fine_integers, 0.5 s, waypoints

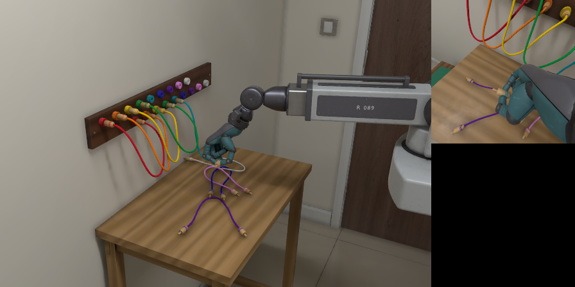R 617 192 161, -21 35 -91, 97 -2 -23, 0, tips 16 36 105, 19 58 103, 7 32 69, -8 29 64, -17 31 56. Base. Camera 149 1295 784, 36 -83 -42, -91 -40 1
61716,19201,16075,-19867,-18720,-1276,0,1624,3564,10484,1896,5836,10310,671,3203,6907,-774,2889,6367,-1703,3082,5585,0,0,0

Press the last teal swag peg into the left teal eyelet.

66655,18034,21833,-24367,-12176,-2656,0,2206,6422,8000,2619,3320,8014,670,3215,6916,-794,2914,6247,-1645,3079,5627,2,0,-1
